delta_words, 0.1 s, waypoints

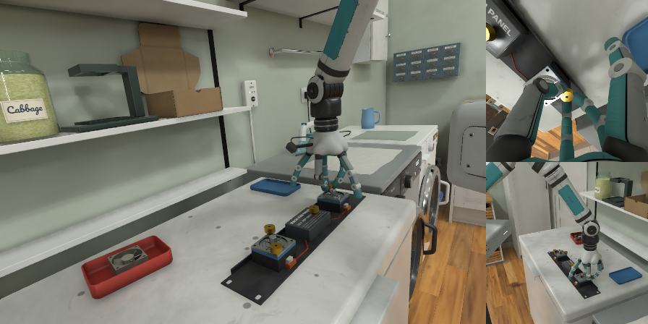R 203 260 695, 0 100 0, 67 0 75, 15, tips 0 -15 145, 90 -29 145, 10 12 145, -10 13 145, -89 -29 145. Base. Camera 313, -3 24 97, 99 11 0

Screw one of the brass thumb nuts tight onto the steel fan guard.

R up 1 cw 14 close 15t500513492i501499500m492492494r507491493l500500500 B500500500
